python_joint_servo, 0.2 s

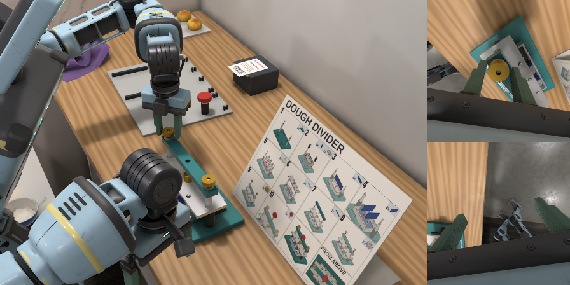R joints 142 64 -93 104 -76 105 -99, 468 -363 1058, 0 0 -100, -64 -77 0, 110. L joints 134 38 -95 116 103 -89 151, 434 137 983, 0 0 -100, 96 -29 0, 39. Torso joints 385. Base. Camera 577 -953 1789, -2 79 -61, 100 2 -1
right.servo_j([2.470, 1.114, -1.624, 1.815, -1.322, 1.826, -1.720])
right.gripper.move(0.110)
left.servo_j([2.342, 0.656, -1.653, 2.024, 1.802, -1.553, 2.631])
left.gripper.move(0.039)
torso.move(0.385)
base.move(0.000, 0.000, 0.000)

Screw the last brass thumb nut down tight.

left.servo_j([2.341, 0.656, -1.652, 2.024, 1.802, -1.554, 2.624])
left.gripper.move(0.000)
